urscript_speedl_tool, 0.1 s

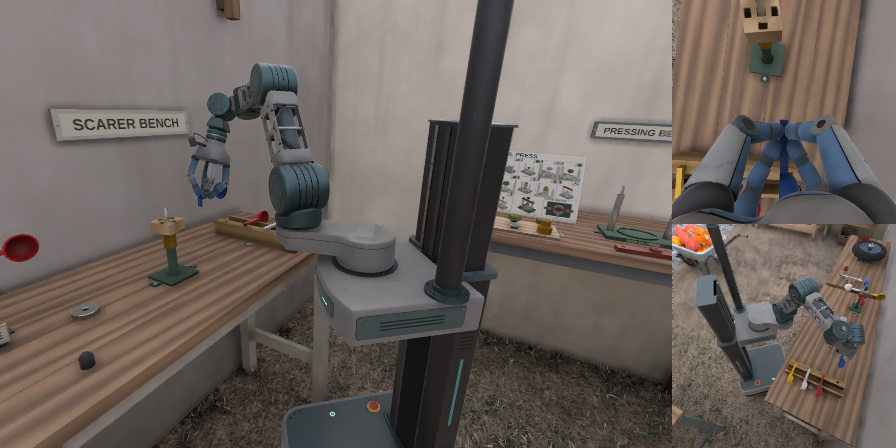R -388 257 980, -19 94 -28, -47 16 87, 13, tips 0 -14 156, 14 0 156, 0 18 157, -17 0 157. Base. Camera 444, 1 33 94, 100 -4 0

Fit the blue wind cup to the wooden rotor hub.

speedl(in_tool([0.145, -0.189, 0.016, 0.15, -0.06, -0.15]), a=5)
rq_move(255)
set_thumb([0.000, 0.000, 0.000])
set_index([0.000, 0.000, 0.000])
set_middle([0.000, 0.000, 0.000])
set_ring([0.000, 0.000, 0.000])
set_base([0.000, 0.000, 0.00])
